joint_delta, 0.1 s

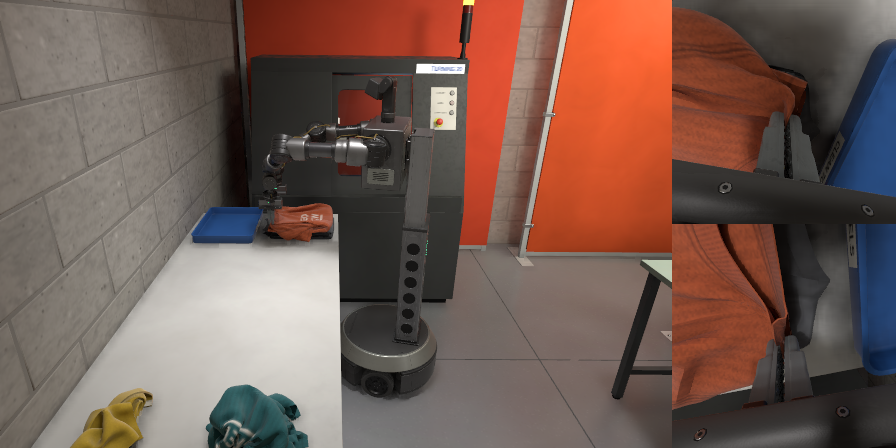R joints 89 -8 -129 47 -58 25 -131, 632 -59 81, 0 1 -100, 97 24 0, 4. L joints 94 10 -127 77 -55 11 84, 580 147 80, 0 0 -100, 97 25 0, 3. Torso joints 798. Base. Camera -221 2066 934, 22 -90 -39, -97 -24 1

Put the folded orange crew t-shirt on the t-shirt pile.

R488483480463504518487502 L492501497486509503485502 B500500500
